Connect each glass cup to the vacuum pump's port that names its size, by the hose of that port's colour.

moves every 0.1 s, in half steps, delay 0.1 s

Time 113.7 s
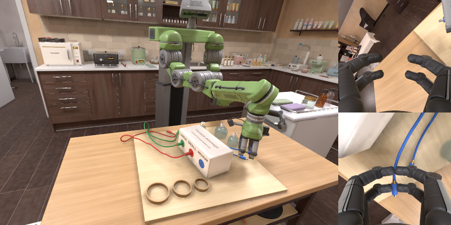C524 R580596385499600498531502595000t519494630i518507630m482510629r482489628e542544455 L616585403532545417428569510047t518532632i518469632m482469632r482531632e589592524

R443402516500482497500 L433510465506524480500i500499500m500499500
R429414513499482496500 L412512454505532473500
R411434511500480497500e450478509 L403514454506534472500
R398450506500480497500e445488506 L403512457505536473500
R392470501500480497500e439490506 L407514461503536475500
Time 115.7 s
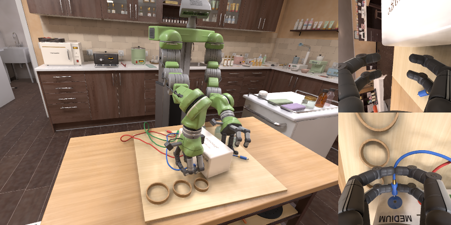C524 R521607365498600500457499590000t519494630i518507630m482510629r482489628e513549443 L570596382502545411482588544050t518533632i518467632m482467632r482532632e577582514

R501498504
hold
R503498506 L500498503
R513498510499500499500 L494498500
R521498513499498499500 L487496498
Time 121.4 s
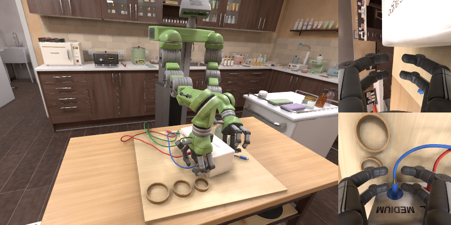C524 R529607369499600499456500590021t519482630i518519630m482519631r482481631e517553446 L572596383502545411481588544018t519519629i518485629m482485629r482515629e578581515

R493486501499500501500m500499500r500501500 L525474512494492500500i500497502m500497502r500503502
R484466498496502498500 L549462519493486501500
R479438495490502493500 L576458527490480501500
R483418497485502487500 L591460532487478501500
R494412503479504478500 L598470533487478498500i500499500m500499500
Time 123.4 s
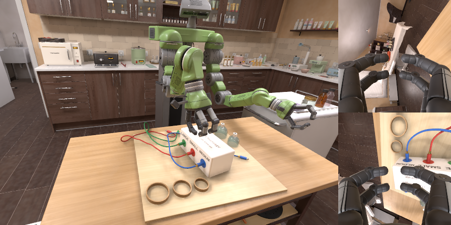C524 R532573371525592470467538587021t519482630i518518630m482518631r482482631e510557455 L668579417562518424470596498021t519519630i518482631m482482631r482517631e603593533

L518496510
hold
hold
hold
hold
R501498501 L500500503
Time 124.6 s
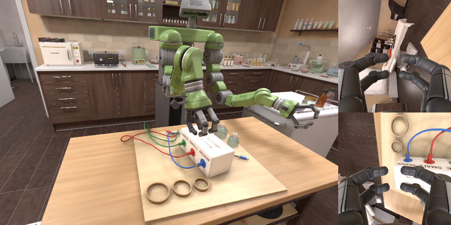C524 R532572371525592469467538586021t519482630i518518630m482518631r482482631e510557455 L670578418563518425471596498021t519519630i518482631m482482631r482517631e603593533

R501456504e502462496 L498456504e502466496
R501462504e502466496 L498462504e502468496
R500468503e503470497 L500468503e501470499
R500472503e501472499 L501474501e501470499
R500482503e501478501 L501484501e500474503
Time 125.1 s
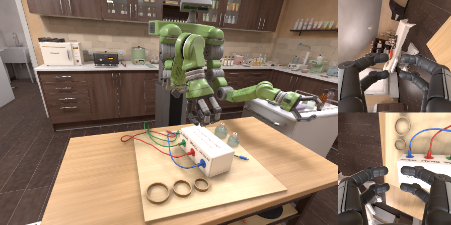C524 R532562371525592469467538586021t519482630i518518630m482518631r482482631e510546455 L670567418563518424471596498021t519519630i518482631m482482631r482517631e603584532

Re501492499 L501494504
Re501500499 Le500498500
hold
Re503498497 Le501496499
hold
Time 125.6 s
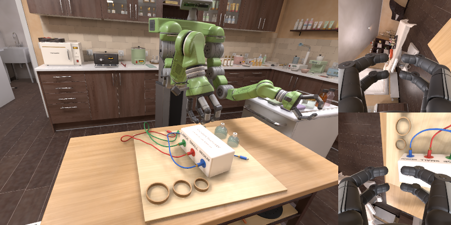C524 R532562371525592469467538586021t519482630i518518630m482518631r482482631e510545455 L670567418563518425471596498021t519519630i518482631m482482631r482517631e603582533

hold
hold
L500498503 B500494493
B499483479
B498471462
B496460449
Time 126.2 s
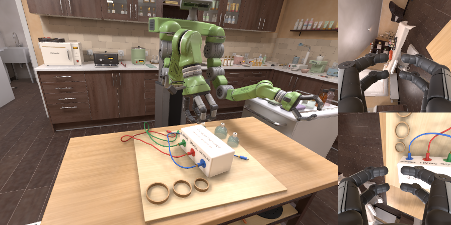C524 R522561370523592468470538587021t519482630i518518630m482518631r482482631e498545453 L662567411560518422470595498021t519519630i518482631m482482631r482517631e596582525

B496453440
B495450437
B495453440
B496460449
B498471462
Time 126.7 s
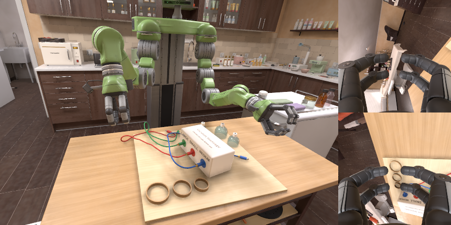C524 R453562364517592464491538592021t519482630i518518630m482518631r482482631e452545452 L599567373542518411472596506021t519519630i518482631m482482631r482517631e563582501

L515500507499500501500 B499484478
L513502505
hold
hold
hold
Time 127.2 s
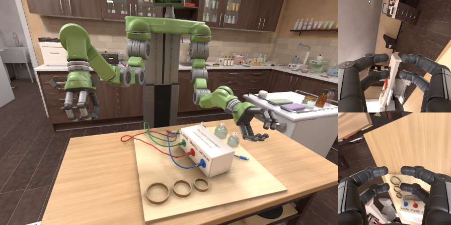C524 R440561366514592463495538592021t519482630i518518630m482518631r482482631e445545453 L586567368537517409471595506021t519519630i518482631m482482631r482517631e557582498

hold
hold
hold
hold
hold
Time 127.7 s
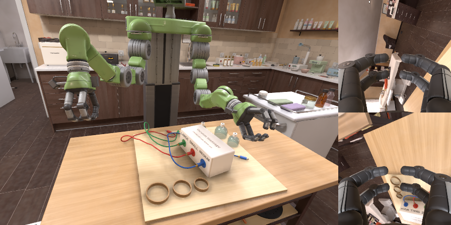C524 R438562366514592463496538592021t519482630i518518630m482518631r482482631e444545453 L584567367537517409472596507021t519519630i518482631m482482631r482517631e557582498

hold
L500496503
L504490502496498498500
L514476500490496496500
L525460501483492491500
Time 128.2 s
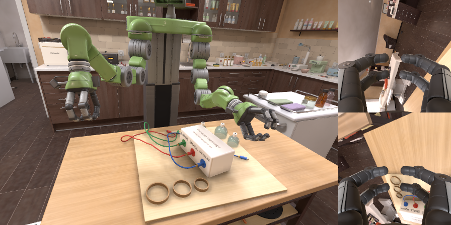C524 R439562366514592463496538592021t519482630i518518630m482518631r482482631e444545453 L586566367538515409472596504021t519519630i518482631m482482631r482517631e557582498

L533440499478490488500
L533424499472492482500
L524414499468496478500
L513406499465500475500
L497404497467508471500
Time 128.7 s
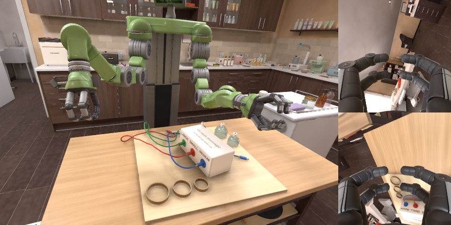C524 R439562366514592463496538592021t519482630i518518630m482518631r482482631e444545453 L593546366543487411487597480021t519519630i518482631m482482631r482518631e559581495

L476410492471518467500
L458428488478526466500
L445454483488532464500
L438484476504534466500
L441516473519534468500
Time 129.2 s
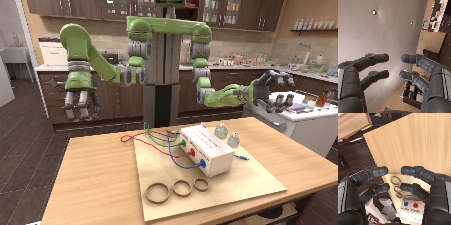C524 R439562366514592463496538592021t519482630i518518630m482518631r482482631e444545453 L583528362519461410508592462021t519519630i518482631m482482631r482518631e561577492

L445548472533536468500e514398503
L458584474549532473500
L485616476561522477500
L514616489561508483500
L538606502558496488500
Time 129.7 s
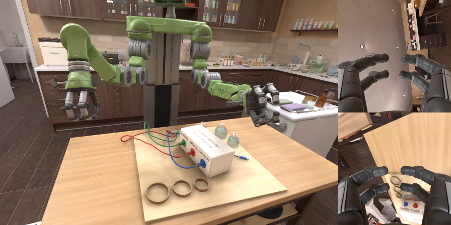C524 R439562366514592463496538592021t519482630i518518630m482518631r482482631e444545453 L572544354489490401523596488021t519518630i518482631m482482631r482518631e564552493

L551596512555488491500
L560584520548482493500
L560566525540480495500
L552550525531480495500
L542532521521484496500
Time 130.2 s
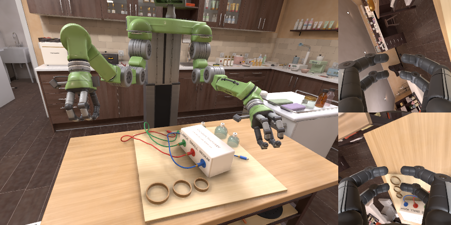C524 R439562366514592463496538592021t519482630i518518630m482518631r482482631e444545453 L585570357500536407529589534021t519518630i518482631m482482631r482518631e567545491

L525518515513490499500
L511508509507494499500
hold
hold
Re500498497 L498504510507502502500e502506496
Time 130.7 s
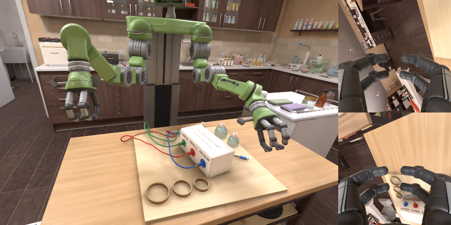C524 R439562366514592463496538592021t519482630i518518630m482518631r482482631e444545453 L591576360509546412528584547021t519518630i518482631m482482631r482518631e567545491

Re500496497 L495514521518504502500e503508494
L492526535532506502500
L489532544544506502500
L486538552549506502500
L483542560555508503500
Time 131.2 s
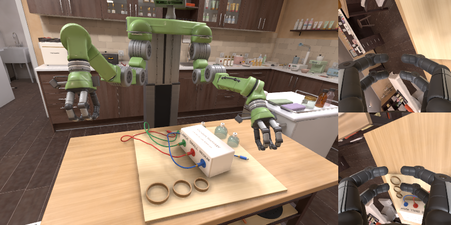C524 R439561366514592463496538592021t519482630i518518630m482518631r482482631e444545453 L589583368504568427529569566021t519518630i518482631m482482631r482518631e568542489

L482544568558508503500
L480544569558508503500
L479548570558506503500
L476550570558506503500
L473556565554506501500
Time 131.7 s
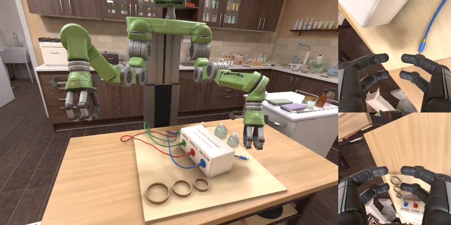C524 R439562366514592463496538592021t519482630i518518630m482518631r482482631e444545453 L583597386499595470533528590021t519518630i518482631m482482631r482518631e568537480

L476556553547506500500
L484540535531504498500
L491522520516502499500
L497508511506502500500
hold
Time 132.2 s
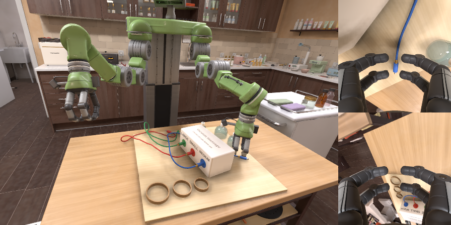C524 R439562366514592463496538592021t519482630i518518630m482518631r482482631e444545453 L579608396500600500536500593021t519518630i518482631m482482631r482518631e566535473

hold
hold
hold
hold
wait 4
L500500506
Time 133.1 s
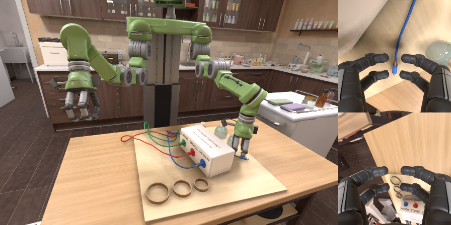C524 R439562366514592463496538592021t519482630i518518630m482518631r482482631e444545453 L579608396500600500537500593021t519518630i518482631m482482631r482518631e566535473

hold
hold
hold
L507518504499502499500
L511536503499504499500
L508536503
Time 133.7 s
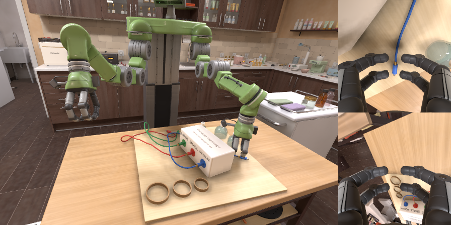C524 R439562366514592463496538592021t519482630i518518630m482518631r482482631e444545453 L579611397500600500538500593021t519518630i518482631m482482631r482518631e567538472

L503524503500502500500
L500518506
L500508506
hold
L501502504
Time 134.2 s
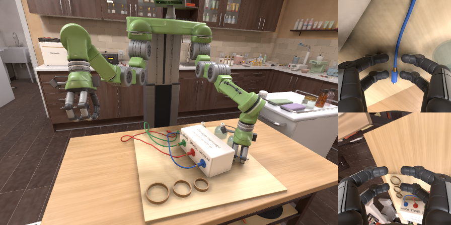C524 R439561366514592463496538592021t519482630i518518630m482518631r482482631e444545453 L580616396500600500539500592021t519518630i518482630m482482631r482518631e567539472

Lr500501500e500542506
hold
L500502506
Lt500499500
hold
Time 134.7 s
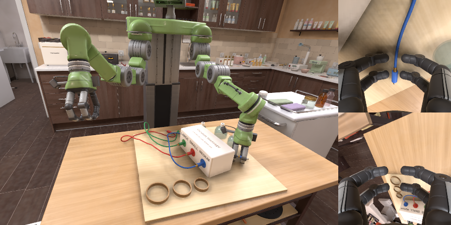C524 R439562366514592463496538592021t519482630i518518630m482518631r482482631e444545453 L580616396500600500539500592020t519519630i518482630m482482630r482518630e567541472

Lt500497500i500502500m500502500r500498500
Lt500495500i500505500m500505500r500495500
hold
Lt500496500i500505500m500505500r500495500
Li500505500m500505500r500495500
Lt500497500m500505500r500495500
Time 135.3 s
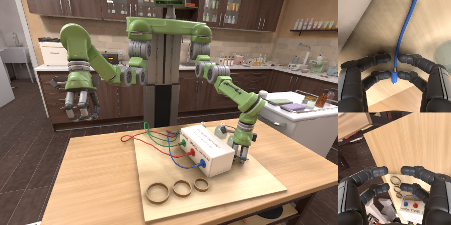C524 R439562366514592463496538592021t519482630i518518630m482518631r482482631e444545453 L580616396500600500539500592010t519513630i518487630m482487630r482514630e567541472

Lt500497500i500505500m500499500r500501500
Lt500497501i500505501m500499500r500501500
Lt500496500i500505500
Lt500496500i500505500
Lt500496500i500506500
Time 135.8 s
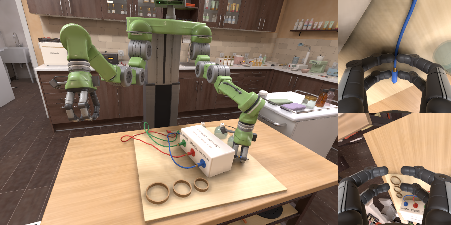C524 R439562366514592463496538592021t519482630i518518630m482518631r482482631e444545453 L580616396500600500539500592001t519509631i518492631m482487631r482514631e567541472

Lt500498500
Lt500495496i500509494m500508496r500492496
L501506507t500485488i500523482m500523485r500477485
Lt500477479i500532467m500532472r500468472
Lt500475478i500534465m500533470r500468470
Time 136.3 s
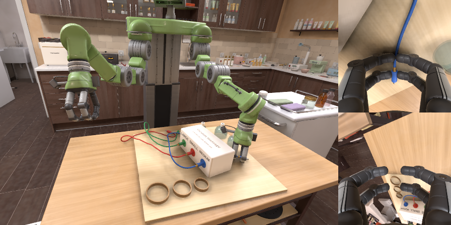C524 R439562366514592463496538592021t519482630i518518630m482518631r482482631e444545453 L580616396500600500539500592000t519508631i518494631m482489629r482511629e567541472

Li500533466r500468471
L500492506t499476480i500533468r500468472
L500482506m500532472e497502503
L501472504i500533467e498506504
L501470504
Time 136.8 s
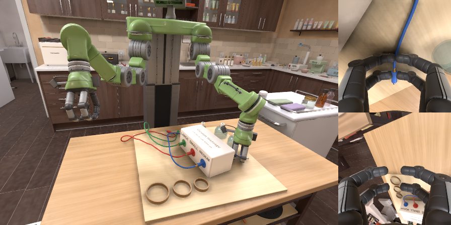C524 R439562366514592463496538592021t519482630i518518630m482518631r482482631e444545453 L580615396500600500539500592000t518508630i518494630m482489629r482511629e567541472

L501478504
hold
hold
hold
hold
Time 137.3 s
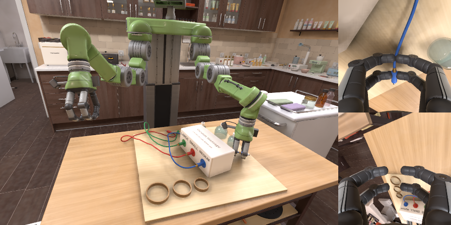C524 R439562366514592463496538592021t519482630i518518630m482518631r482482631e444545453 L580611396500600500539500592000t518508630i518494630m482489629r482511629e567541473

hold
hold
hold
hold
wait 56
L500488506
